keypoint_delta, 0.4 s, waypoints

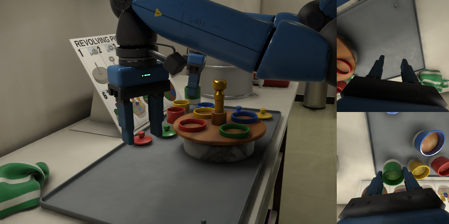R 73 244 1003, -15 99 3, -21 -1 -98, 53. L -52 201 517, 0 100 0, -83 0 -56, 47. Base. Camera 324, -1 30 95, 100 3 0

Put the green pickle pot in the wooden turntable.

R540455432500501489505501510 L501500499499499501499499501 B500500500
